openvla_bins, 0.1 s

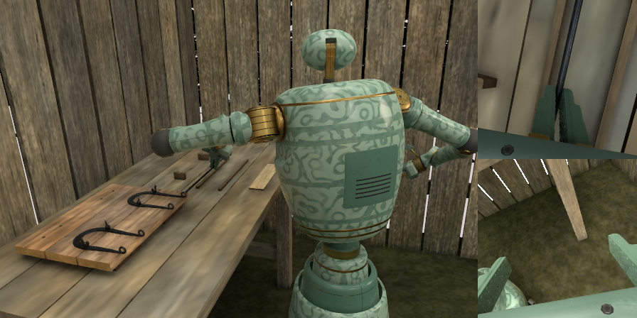R 669 83 1800, -76 43 49, 45 -20 87, 110. L -101 27 1649, -18 72 67, 90 40 -19, 7. Base. Camera 1448, -5 -94 -34

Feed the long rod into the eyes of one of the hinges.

128 128 128 128 128 128 255 127 129 127 128 128 128 0 128 128 128
